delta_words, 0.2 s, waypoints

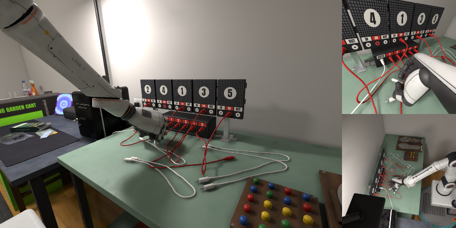R -98 297 693, -6 86 51, 99 0 12, 3, tips 24 49 154, 26 85 157, 9 62 105, -14 57 94, -30 55 85. Base. Camera 1097, -2 28 96, 100 6 0

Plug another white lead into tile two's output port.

R right 5 down 8 away 12 tipaway 2 cw 2 close 1t500500500i499499499m500500500r500500500l500500500 B500500500
